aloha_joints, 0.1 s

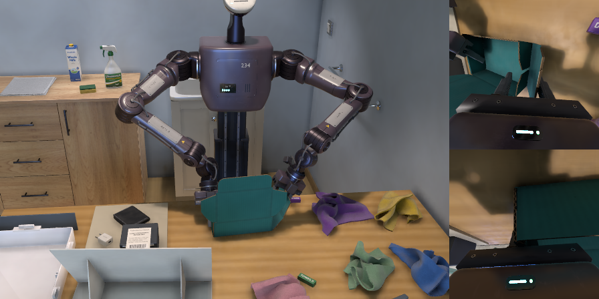R joints 73 39 -116 105 -22 -51 124, 508 -108 23, 63 7 -78, -11 99 0, 9. L joints 68 54 -90 101 -51 3 139, 464 125 77, 6 -50 -87, -11 86 -50, 51. Torso joints 819. Base. Camera 1869 -144 1067, -88 5 -48, 5 100 1
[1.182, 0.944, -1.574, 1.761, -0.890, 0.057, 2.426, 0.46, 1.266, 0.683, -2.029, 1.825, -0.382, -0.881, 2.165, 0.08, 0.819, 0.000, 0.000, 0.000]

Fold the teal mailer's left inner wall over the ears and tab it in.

[1.196, 0.878, -1.550, 1.766, -0.918, 0.025, 2.489, 0.46, 1.261, 0.672, -2.057, 1.815, -0.330, -0.894, 2.145, 0.07, 0.818, 0.000, 0.000, 0.000]
